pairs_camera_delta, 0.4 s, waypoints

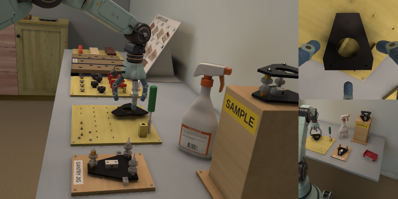R -68 3 1091, -11 93 34, -22 -36 91, 101, tips 0 -59 147, 50 29 147, -50 29 147. Base. Camera 440, 10 -93 -34

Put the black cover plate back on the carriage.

position x=-4 y=+33 z=+11 grip=+1 thumb thumb_x=+0 thumb_y=+1 thumb_z=+0 index index_x=+0 index_y=-1 index_z=+0 middle middle_x=+0 middle_y=+0 middle_z=+0 | base forward=+0 left=+0 turn_left=+0.0
